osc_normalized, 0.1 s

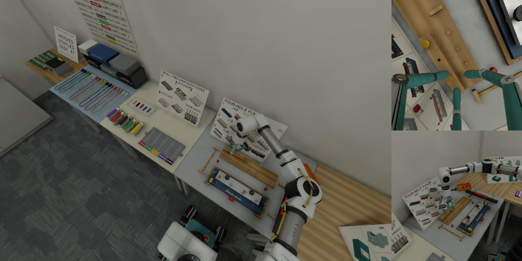R 598 65 95, -1 0 -100, -49 87 1, 32, tips 0 -23 199, 19 12 200, -19 11 200. Base. Camera 95 33 1042, 45 29 -85, 54 -84 0

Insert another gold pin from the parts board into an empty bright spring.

[0.019, 0.000, -0.021, 0.000, 0.000, 0.000, 0.63, 0.000, 0.000, 0.000, 0.000, 0.000, 0.000, 0.000, 0.000, 0.000, 0.000, 0.000, 0.000]
